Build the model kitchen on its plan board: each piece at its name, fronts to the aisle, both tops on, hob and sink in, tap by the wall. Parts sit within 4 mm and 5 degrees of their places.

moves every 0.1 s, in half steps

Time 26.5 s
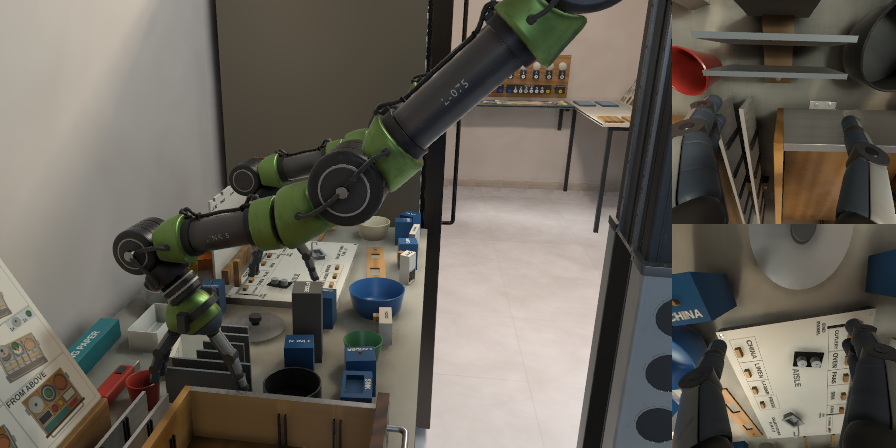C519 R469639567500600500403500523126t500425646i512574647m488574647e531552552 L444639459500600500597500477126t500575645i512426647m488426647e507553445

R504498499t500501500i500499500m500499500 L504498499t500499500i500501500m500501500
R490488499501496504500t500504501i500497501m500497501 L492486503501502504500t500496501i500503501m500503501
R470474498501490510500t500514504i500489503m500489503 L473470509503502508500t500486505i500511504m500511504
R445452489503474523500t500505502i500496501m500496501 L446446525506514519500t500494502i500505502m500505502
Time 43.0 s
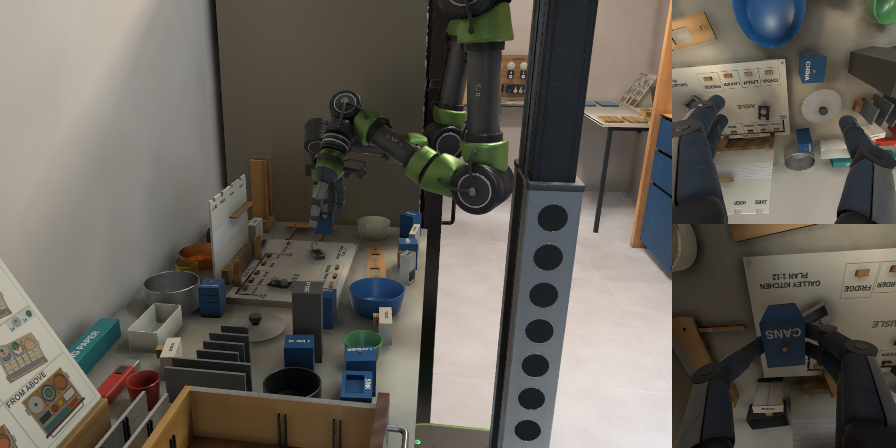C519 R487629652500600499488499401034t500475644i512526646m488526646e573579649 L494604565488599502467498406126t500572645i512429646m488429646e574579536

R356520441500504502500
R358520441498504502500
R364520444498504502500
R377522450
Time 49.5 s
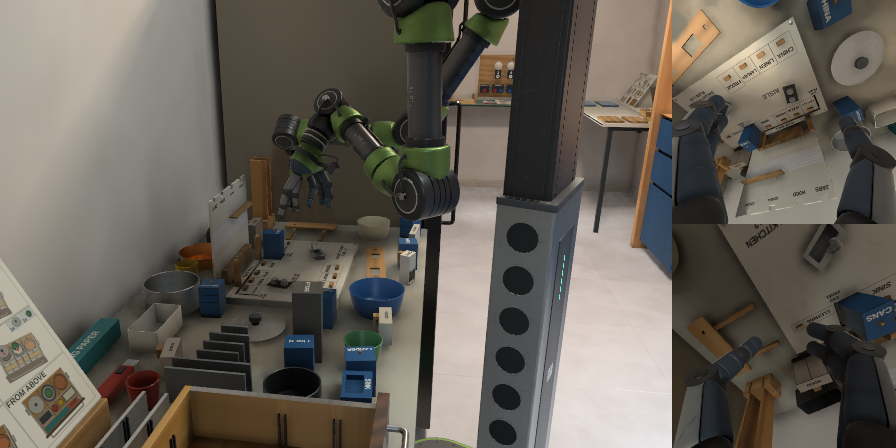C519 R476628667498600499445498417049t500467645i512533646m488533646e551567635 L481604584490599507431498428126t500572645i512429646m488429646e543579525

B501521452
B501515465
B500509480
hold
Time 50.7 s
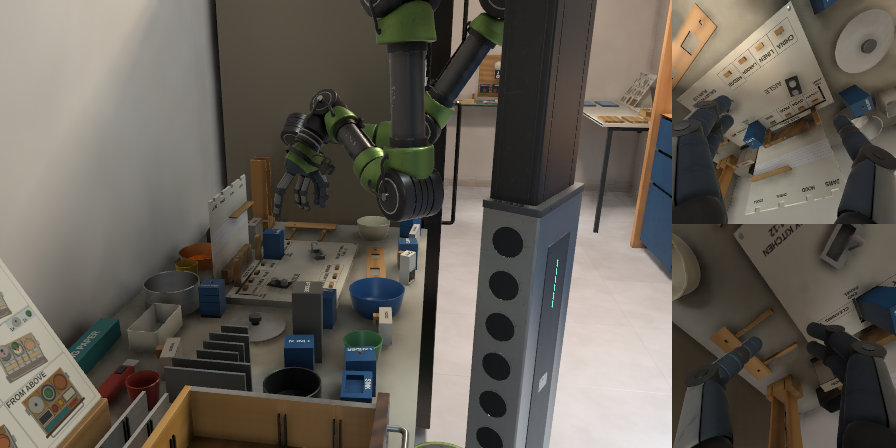C519 R482628672498600499437498422049t500467645i512533646m488533646e555567633 L477605585490599509428499430108t500563645i512438647m488438647e536579522

L451518393506452499500t500488500i500512500m500512500
L444522370504442497500t500488500i500512500m500512500
L442524359503436494500t500488500i500512500m500512500
L443526351501434492500t500488500i500512500m500512500
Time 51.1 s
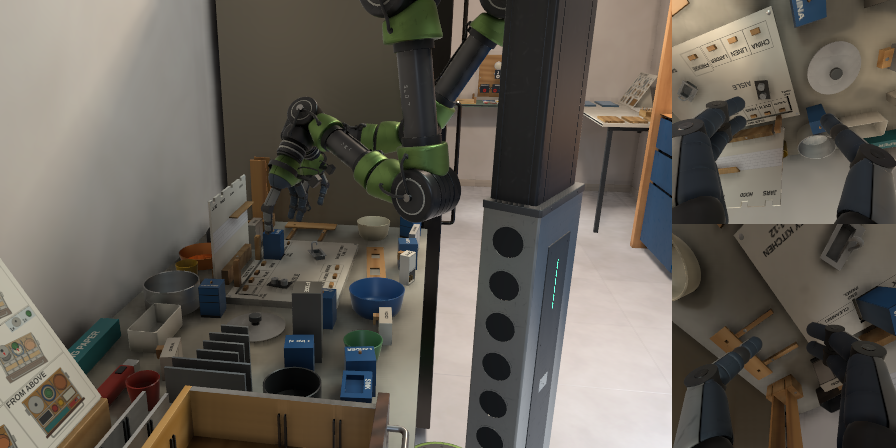C519 R482628671498600499437498422049t500467645i512533646m488533646e555567633 L468608565490599509453503412080t500549645i512452647m488452647e543578520

L447526350501432492500t500496500i500503500m500503500
L453526347499430492500t500486499i500511500m500511500
L460526345501428494500t500497500i500502500m500502500
L468528343500424498500t500485498i500512499m500512499
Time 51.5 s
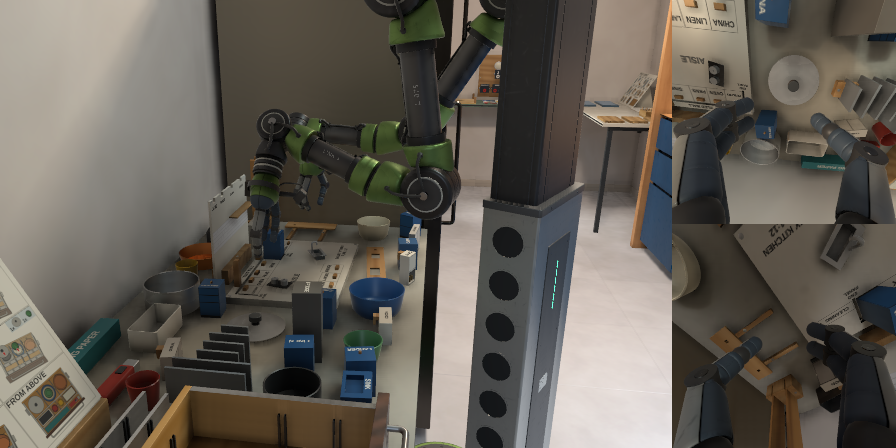C519 R482628672498600499437498422049t500467645i512533646m488533646e555567633 L461613541491599507489506401063t500539645i512459647m488459647e546578526

L476528340500422500500t500503500i500499500m500499500
L491530339499420504500i500499500m500499500
L503530339498420504500
L520530343497418506500
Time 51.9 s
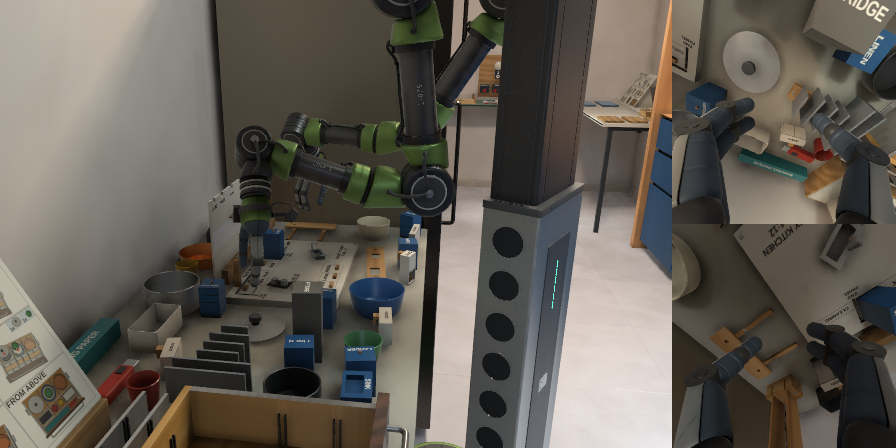C519 R482628671498600499437498422049t500467645i512533646m488533646e555567633 L459617516488599503532507405064t500541645i512460647m488460647e545578533

L538530346498418504500
L561530355496420503500
L580528363496422499500
L601528378496426498500
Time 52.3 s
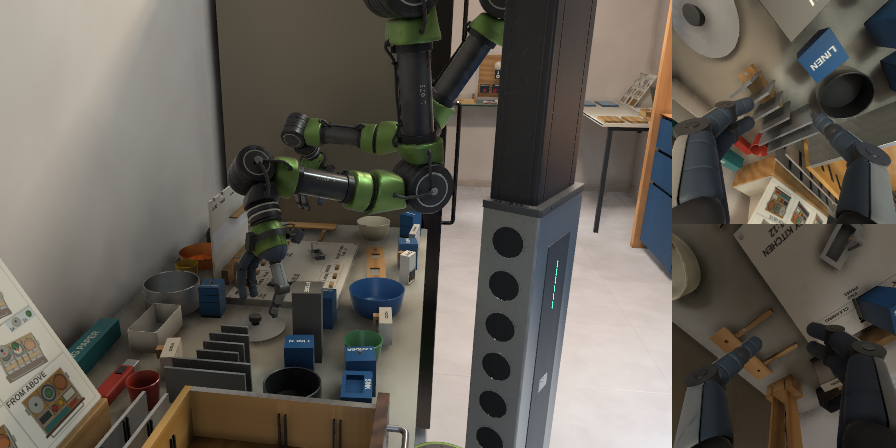C519 R482628671498600499437498422049t500467645i512533646m488533646e555567633 L468622493487599497568507427065t500541645i512459647m488459647e543578537

L615526388499430496500
L626524397499434494500
L630524402501436492500
L631524404501436492500
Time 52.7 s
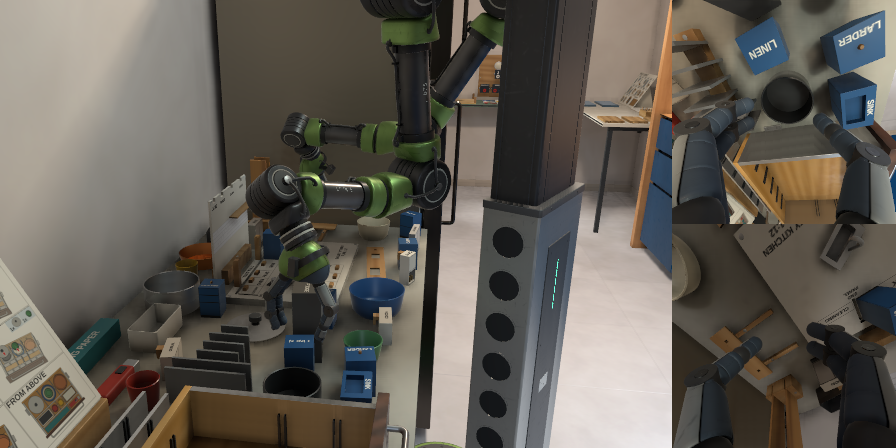C519 R482628671498600499437498422049t500467645i512533646m488533646e555567633 L487626477491599494590505456065t500541645i512459647m488459647e542578543

L629524406503436492500
L621528411505442491500
L605532421507448491500
L576534445509464491500
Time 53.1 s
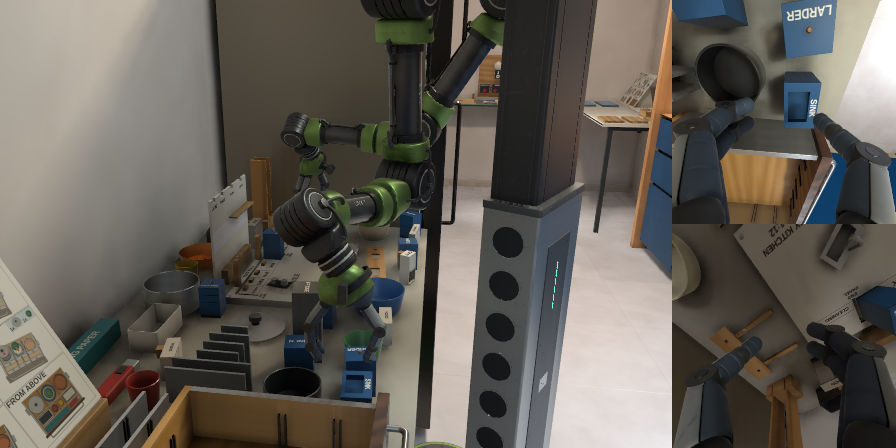C519 R482628671498600499437498422049t500467645i512533646m488533646e555567633 L505631463497600495599503486065t500541645i512459647m488459647e536579542

L545532467509480493500
L520524484509492495500
L509516493
L504508497
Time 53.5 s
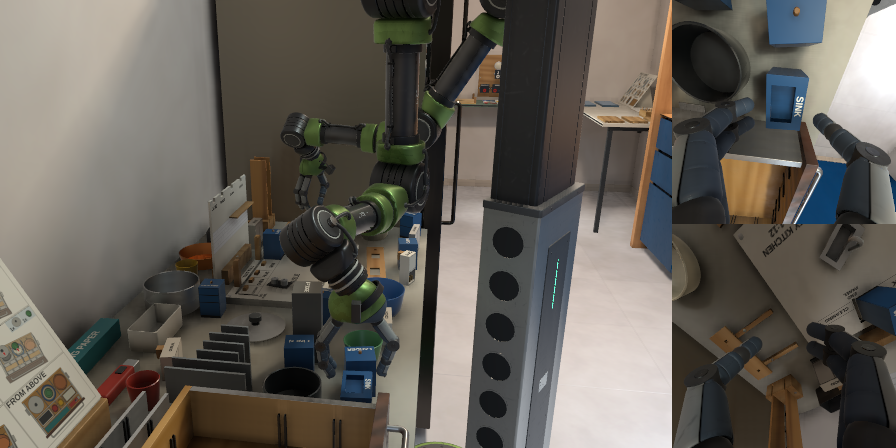C519 R482628671498600499437498422049t500467645i512533646m488533646e555567633 L508635461500600500600500492065t500541645i512459647m488459647e533579538

hold
hold
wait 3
L504500502
hold
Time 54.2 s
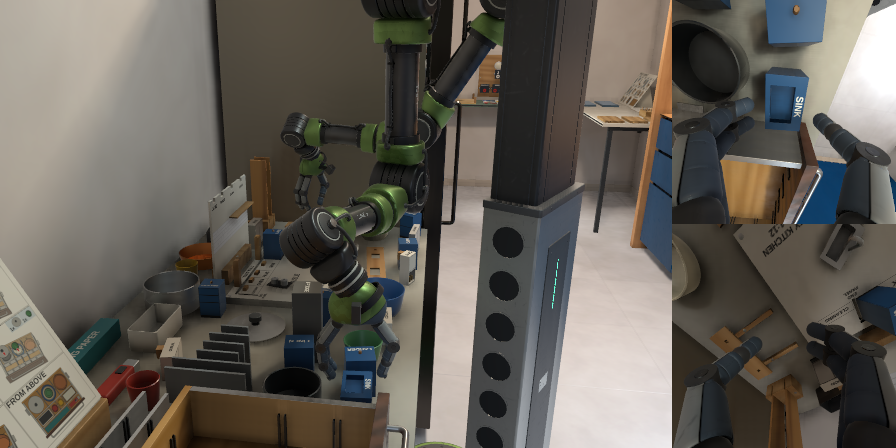C519 R482628671498600499437498422049t500467645i512533646m488533646e555567633 L509635461500600500600500492065t500541645i512459647m488459647e532579538

hold
hold
hold
L504516502
L504534502
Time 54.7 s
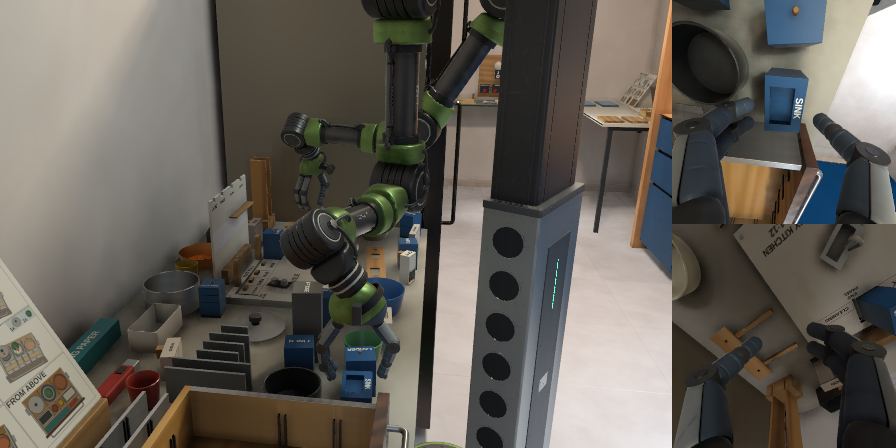C519 R482628671498600499437498422049t500467645i512533646m488533646e555567633 L509637461500600500600500492065t500541645i512459647m488459647e533579538

L503550504
L503554504500498500500
L504548502
L502538500
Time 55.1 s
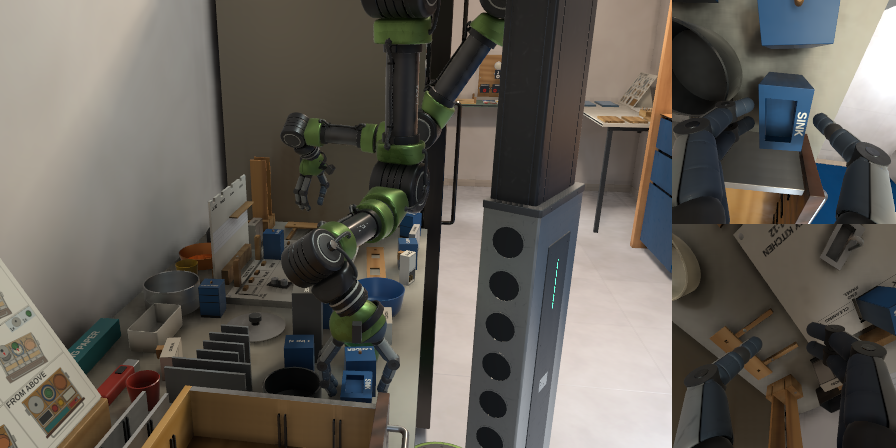C519 R482628671498600499437498422049t500467645i512533646m488533646e555567633 L509645461500600500600500493065t500541645i512459647m488459647e533579538

L502524500500500500500
hold
hold
Lt500496500i500504500m500504500
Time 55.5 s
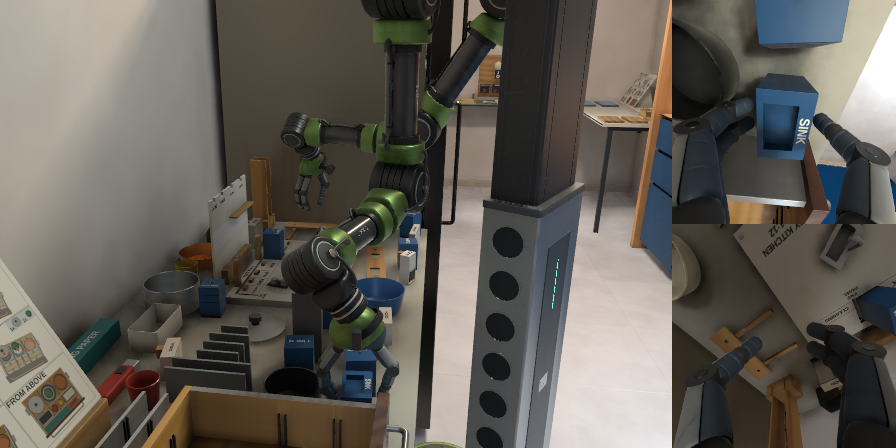C519 R482628671498600499437498422049t500467645i512533646m488533646e555567633 L509647461500600500600500493065t500541645i512459647m488459647e532579538

Lt500495500i500505500m500505500
Li500505500m500505500
Lt500495500i500505500m500505500
Lt500495500i500505500m500505500
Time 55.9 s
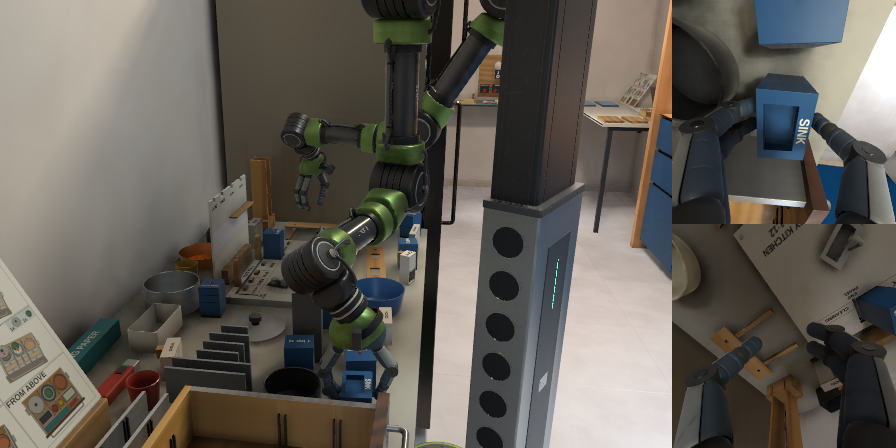C519 R482628671498600499437498422049t500467645i512533646m488533646e555567633 L509647461500600500600500493054t500536645i512465647m488465647e532579538

Lt500495500i500505500m500505500
Lt500495500i500505500m500505500
Lt500495500i500505500m500505500
Li500503499m500503499
Lt500488497i500509498m500509498
Lt500480494i500515496m500515496
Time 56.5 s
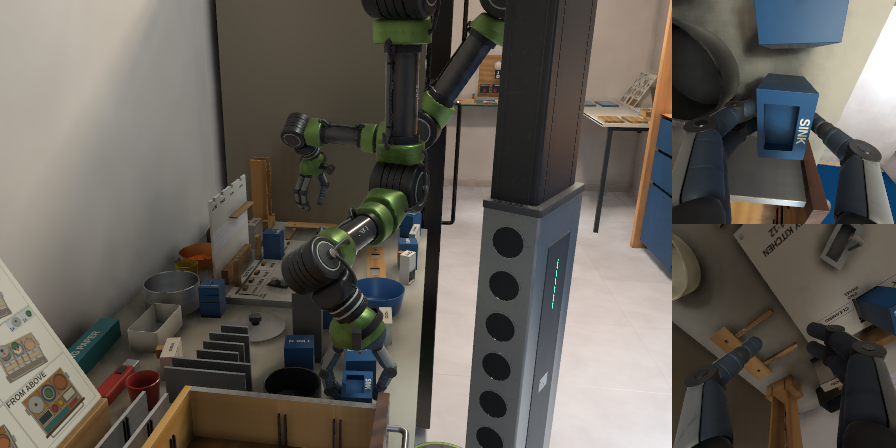C519 R482628671498600499437498422049t500467645i512533646m488533646e555567633 L509647461500600500600500493046t500532645i512469647m488469647e532579538

Lt500478493i500517496m500517496
Li500518496m500518496
L502490500
L502480500
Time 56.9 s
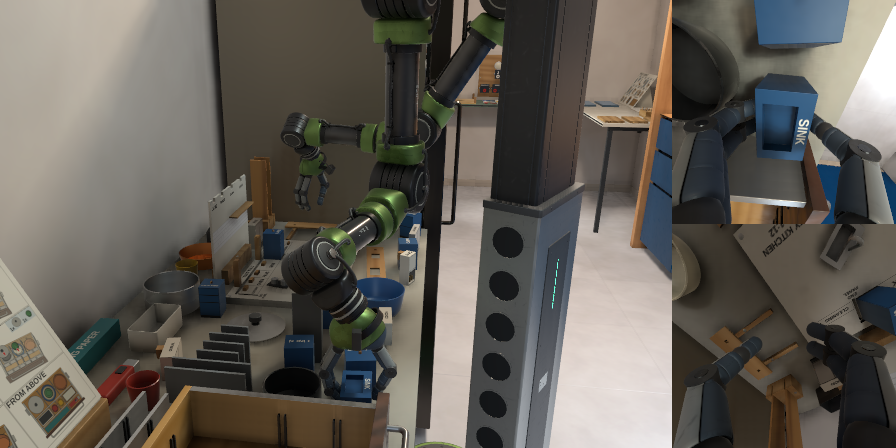C519 R482628671498600499437498422049t500467645i512533646m488533646e555567633 L509647461500600500600500493044t500530645i512469646m488469646e532579538

L502470500
L504468501
L504472501
hold
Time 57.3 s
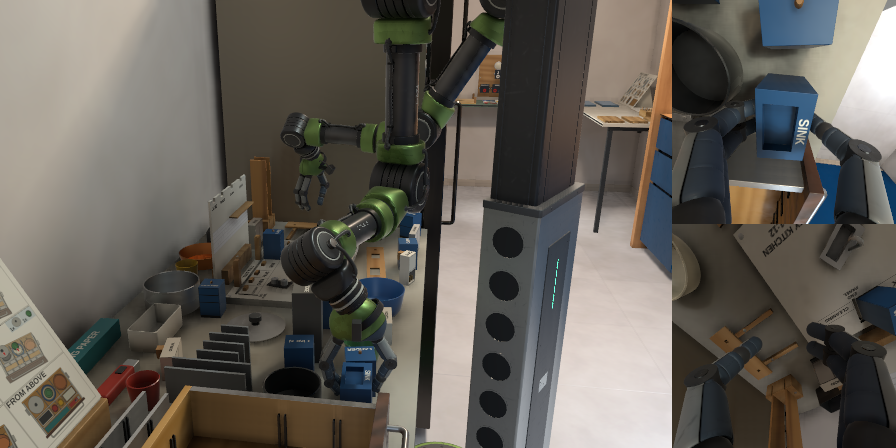C519 R482628671498600499437498422049t500467645i512533646m488533646e555567633 L509643462500600500600500493044t500530645i512469646m488469646e533579538

hold
hold
hold
L502496500
R504490501e500490500 L502488500e500490500
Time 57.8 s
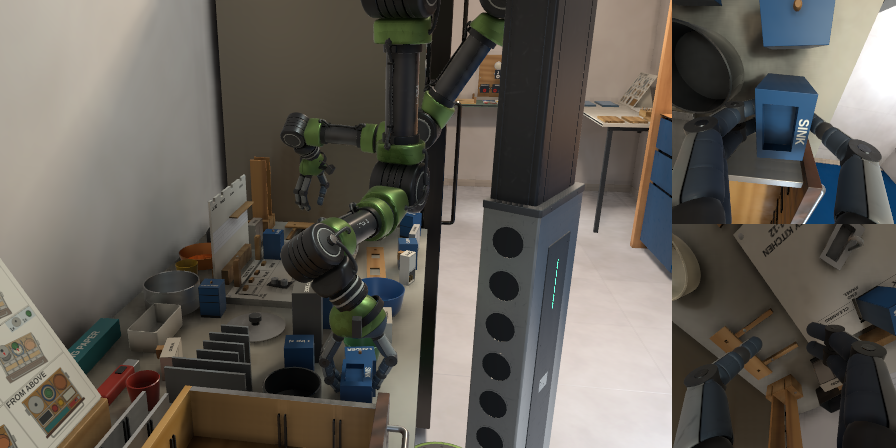C519 R482628671498600499437498422049t500467645i512533646m488533646e555567633 L509642462500600500600500493044t500530645i512469646m488469646e533579538

R504476501e500476500 L502474500e500476500
R504464501e500464500 L502464500e500466500
R502466500e498464500 L502464500e500466500
hold
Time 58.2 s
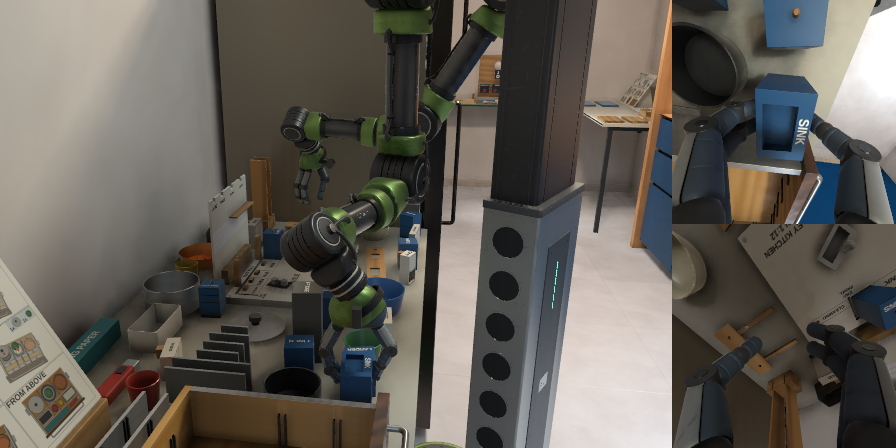C519 R482623671498600499437498422049t500467645i512533646m488533646e555563633 L509637462500600500600500493044t500530645i512469646m488469646e533575538

hold
hold
R502496500
hold
hold
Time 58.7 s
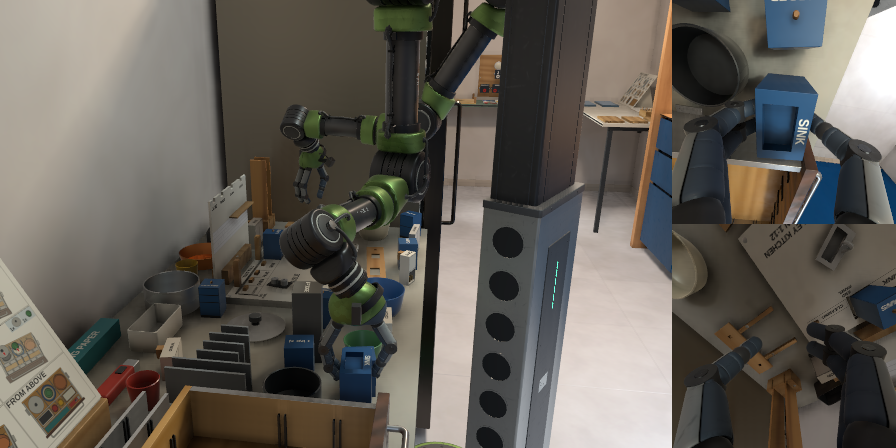C519 R482623671498600499437498422049t500467645i512533646m488533646e555562633 L509636462500600500600500493044t500530645i512469646m488469646e533574538

L504498499
L502490500
L493470505496502501500
L476446513492508503500
L440434526489526505500
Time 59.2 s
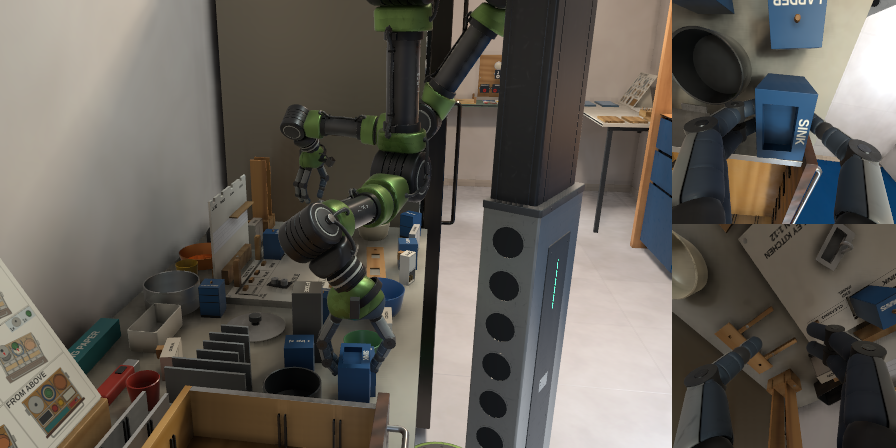C519 R482623671498600499437498422049t500467645i512533646m488533646e555562633 L507633462500600498600500492044t500530645i512469646m488469646e533574539

L406432538489544505500
L382438551494560503500
L371446558498570502500
L374454566500574500500
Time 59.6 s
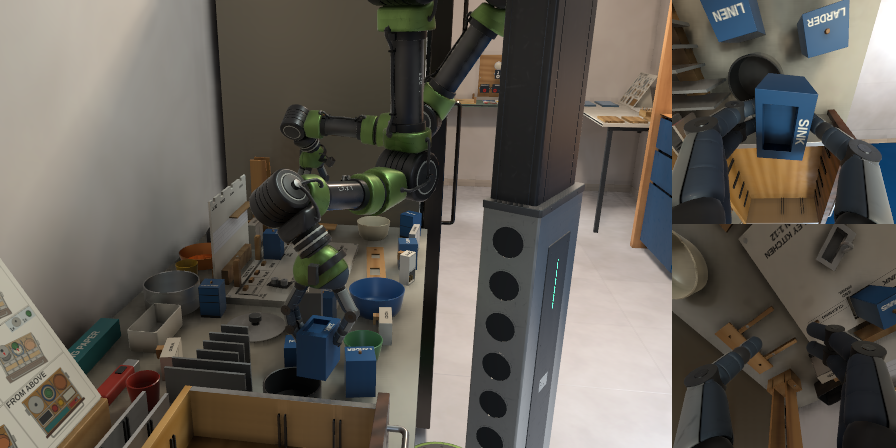C519 R482623671498600499437498422049t500467645i512533646m488533646e555562633 L491623469497600494594500465044t500530645i512469646m488469646e536574540

L382460573504576499500
L395466581507578495500
L408470589509578493500
L419472596507578493500
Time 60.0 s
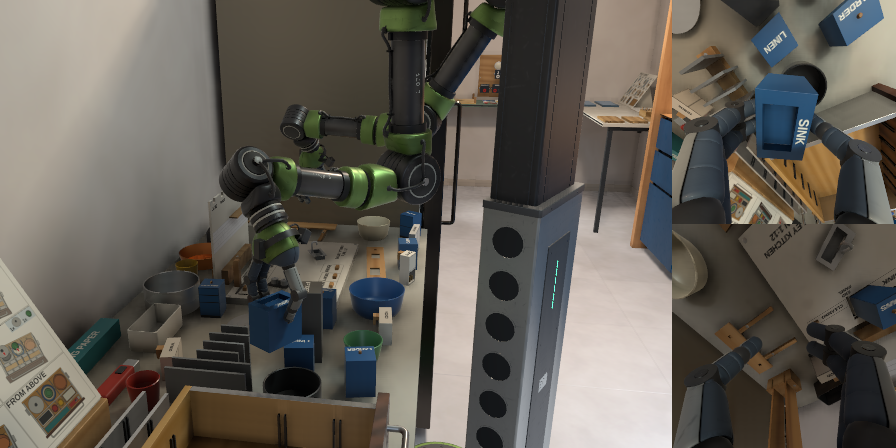C519 R482623671498600499437498422049t500467645i512533646m488533646e555562633 L473617481498600497571500430044t500530645i512469646m488469647e536574536

L430476602505578495500
L439478609502578496500
L451482615502578498500
L460486622502578500500
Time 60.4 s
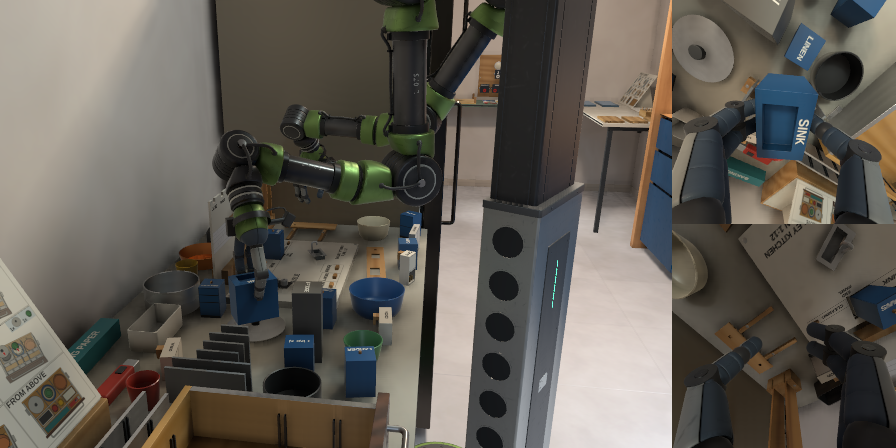C519 R482623671498600499437498422049t500467645i512533646m488533646e555562633 L462614497501600499536499407044t500530645i512469646m488469647e538574535

L467488627502578500500
L471490633502578500500
L476492638502578500500
L479494645502578500500
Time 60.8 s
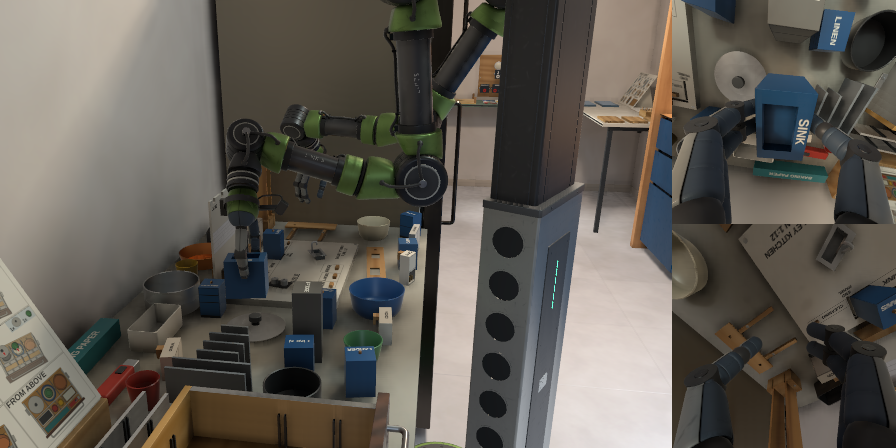C519 R482623671498600499437498422049t500467645i512533646m488533646e555562633 L456612518501600499494499400044t500530645i512469646m488469647e542573532

L485496649502578500500
L486496653504578501500
L490498658504578501500
L493500662504578501500
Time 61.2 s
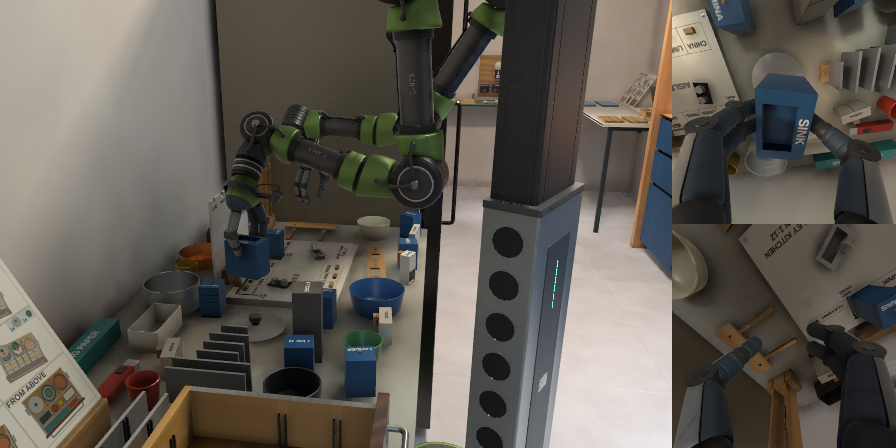C519 R482623671498600499437498422049t500467645i512533646m488533646e555562633 L453612542501600499454500411044t500530645i512469646m488469647e541573529

L497502665502578500500
L501502665502578500500
L503502666502576498500
L502504668502574498500
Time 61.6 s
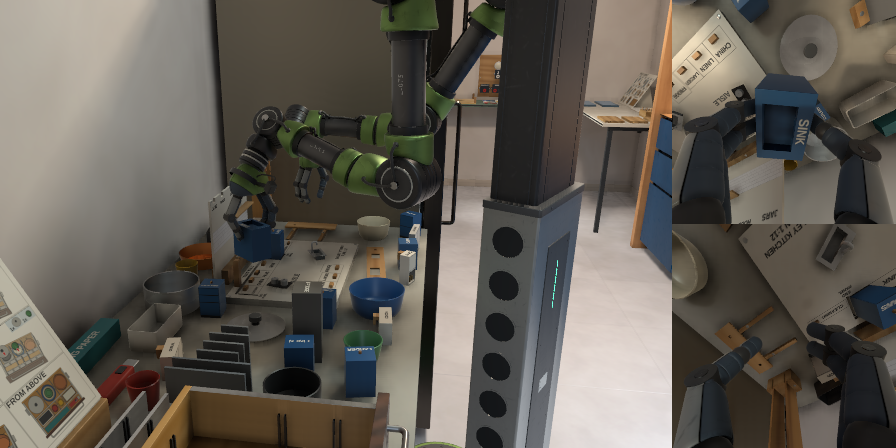C519 R482623671498600499437498422049t500467645i512533646m488533646e555562633 L452613567501600499422500438044t500530645i512469646m488469647e535574529

L504504668502574498500
L504504668502574498500
L505504666504574499500
L505504666504574501500
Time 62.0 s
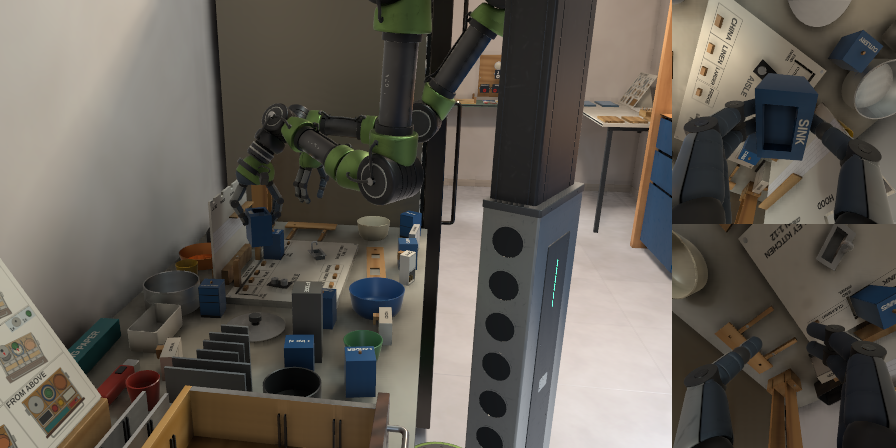C519 R482623671498600499437498422049t500467645i512533646m488533646e555562633 L453614594501600499404501474044t500530645i512469646m488469647e527574537

L505510660504570501500
L506530642502562500500
L505552614502550498500
L503572573502532500500
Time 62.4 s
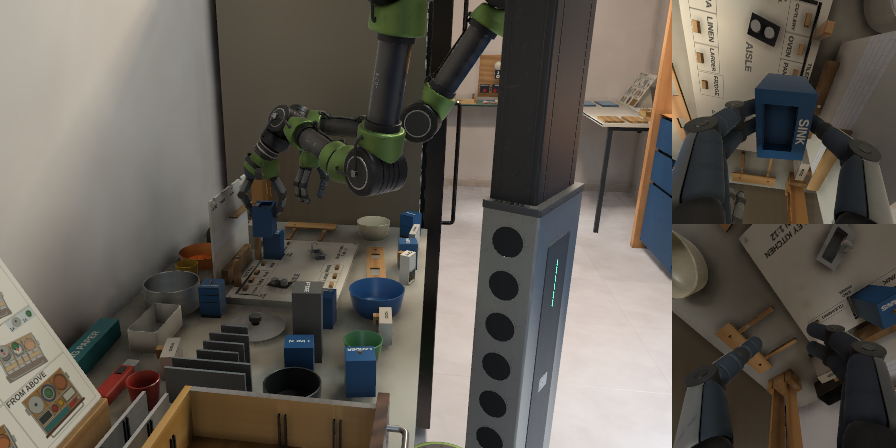C519 R482623672498600499437498422049t500467645i512533646m488533646e555562632 L453618617501600499400501508044t500530645i512469646m488469647e520573546

L503582541
L502586518
L501582508502502500500
L501572504
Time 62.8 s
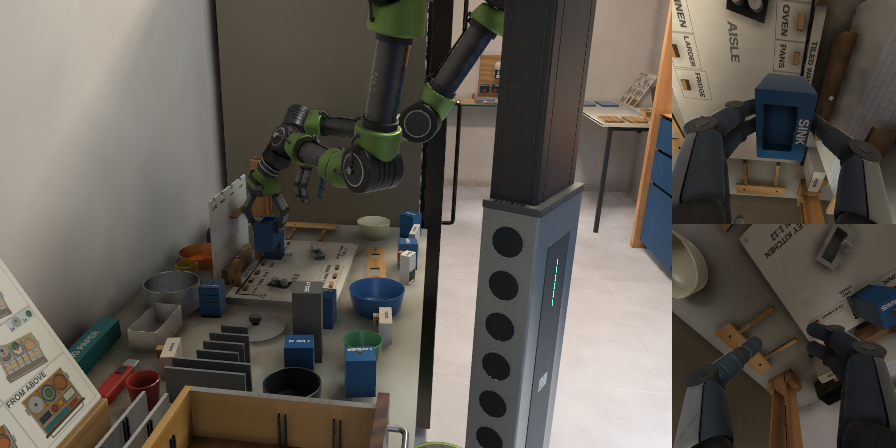C519 R482623671498600499437498422049t500467645i512533646m488533646e555562632 L453631622501600499401501515044t500530645i512469647m488469647e519572549

L501558504
L504538502
L502520502
hold
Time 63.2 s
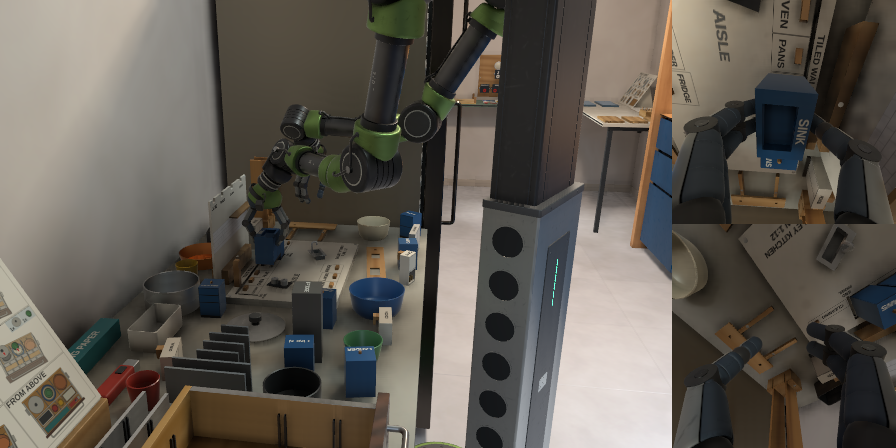C519 R482623672498600499437498422049t500467645i512533646m488533646e555562632 L453639623501600499401501515044t500530645i512469647m488469647e519572549

hold
L502498498
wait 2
L502500498
L500502498502502500500
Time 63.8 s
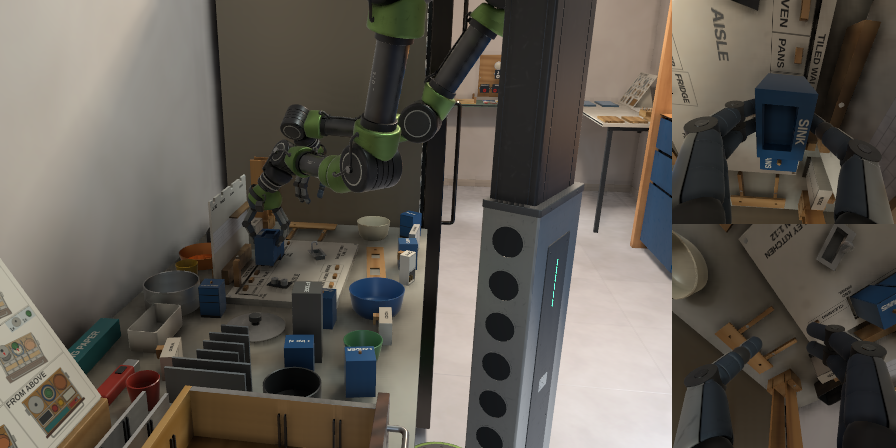C519 R482623672498600499437498422049t500467645i512533646m488533646e555562632 L453639623501600500401501516044t500530645i512469646m488469647e519572549

L500506498
L500506498
L502506500
L502508500
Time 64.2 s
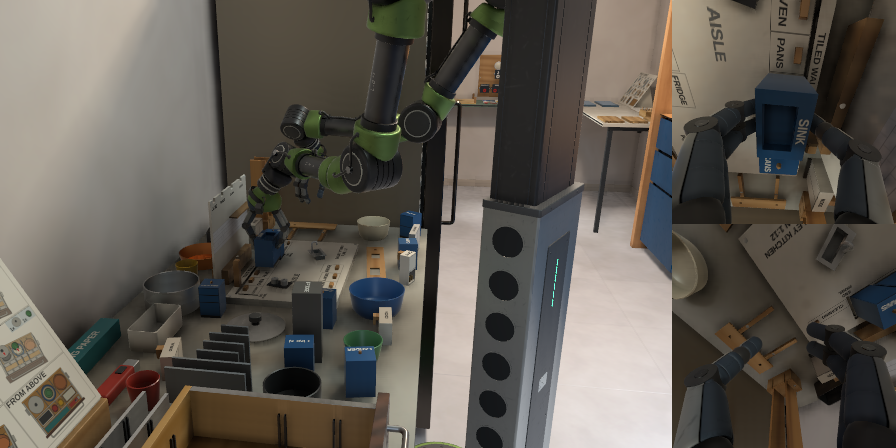C519 R482623671498600499437498422049t500467645i512533646m488533646e555562632 L453640623501600500401501516044t500530645i512469646m488469647e519572549

L502508500
L502510498
L502508498
L502508498
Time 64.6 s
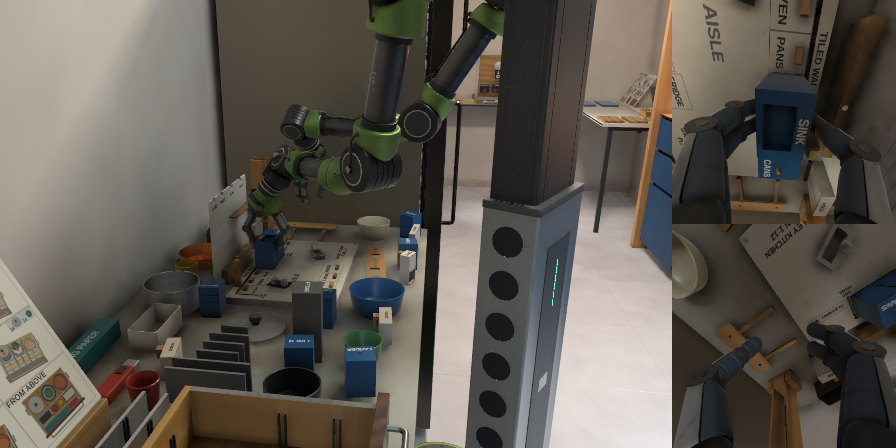C519 R482623672498600499437498422049t500467645i512533646m488533646e555562632 L453642623501600500401501516044t500530645i512469647m488469647e519572549

hold
hold
L502500500
hold
hold
L502500498
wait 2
Lt500490498i500510498m500510498
Lt500499500i500501500m500501500
Lt500501500i500498500m500498500
Lt500502500i500497500m500497500
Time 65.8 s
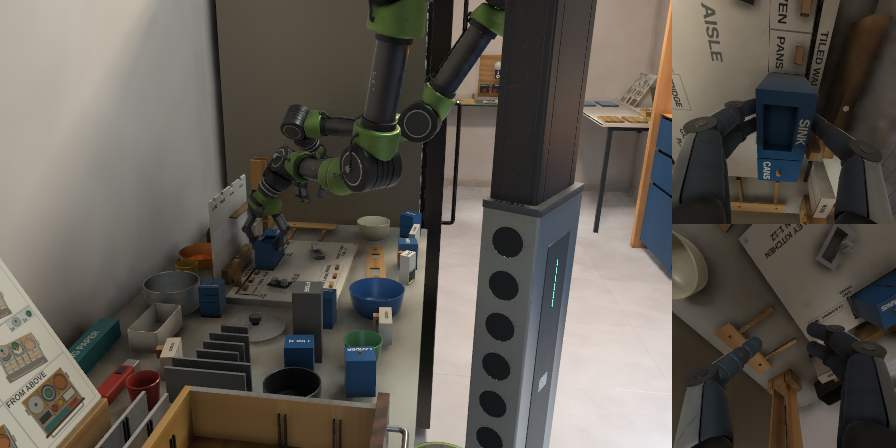C519 R482623672498600499437498422049t500467645i512533646m488533646e555562632 L453643623501600500401501516047t500532645i512468647m488468647e518572550

Lt500503500i500496500m500496500
hold
Li500498500m500498500
Lt500502500
R518500502t500491500i500508500m500508500 L502486498t500504500i500497500m500497500
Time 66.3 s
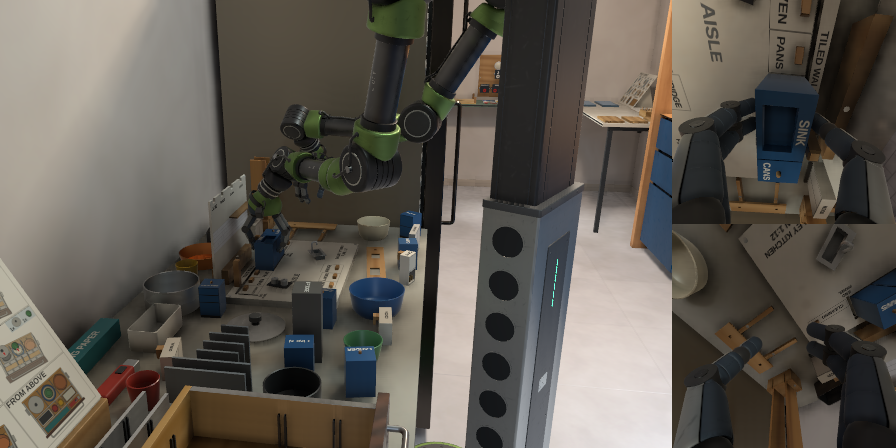C519 R482623672498600499437498422049t500467645i512533646m488533646e555562632 L453643623501600500401501516053t500535645i512464647m488464647e518572550

R543506510 L500462498
R580512519m500507500 L504438497i500498500m500498500
R617518529 L513420492500502500500
R644522537500498498500 L540426473500508500500t500504501i500497500m500497500
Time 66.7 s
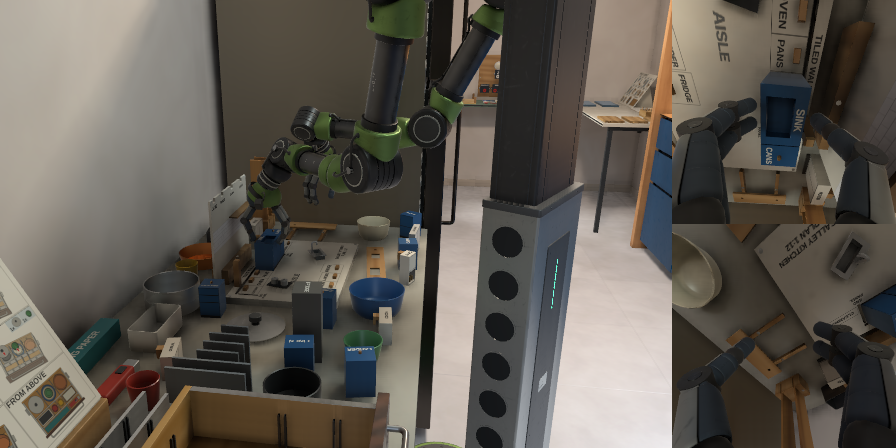C519 R491624674498600499437498422065t500458645i512540646m488540646e563566632 L453636623501600501401501516059t500538645i512462647m488462647e519572548

R658524541t500499501 L575446447500518500500
R664526540 L607468421500526500500i500497500m500497500
R666526540502500498500 L627480406500532500500
R666526540 L634486398500534500500
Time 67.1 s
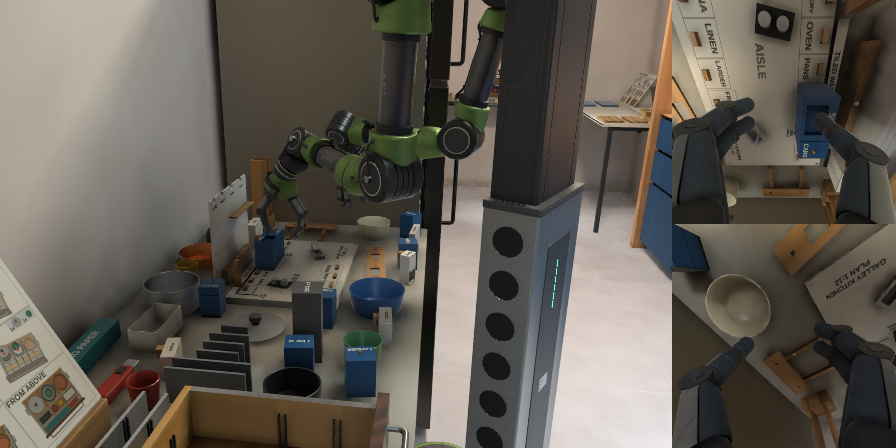C519 R517629681498600499438498421066t500457646i512540646m488541646e583572627 L467629613501600501404501528065t500542646i512460647m488460647e529574534

R664526540502500498500 L636488399500534500500
R662526539 L636488399500534500500
R656526538502498498500 L636488399500534500500
R637522534 L634488398498534500500
